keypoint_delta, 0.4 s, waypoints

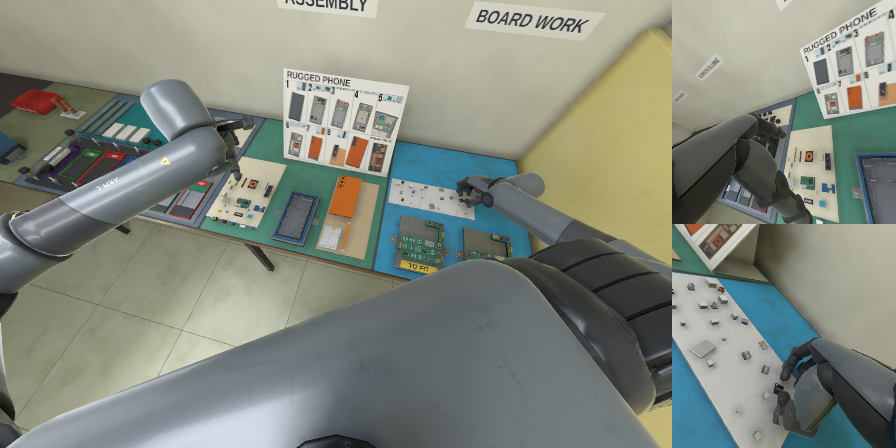R 457 664 463, 0 100 0, -10 0 99, 5, tips 17 31 108, 25 62 109, 6 43 75, -13 40 67. L -253 408 409, 0 100 0, 34 0 -94, 96, tips 17 13 122, 29 -106 123, 6 -107 125, -18 -107 121. Base. Camera 676, 0 88 48, 100 0 0

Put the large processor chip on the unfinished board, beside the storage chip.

R499510500501501505502501496t501502500i500499500m500500500r500500500 L500500500 B500500500
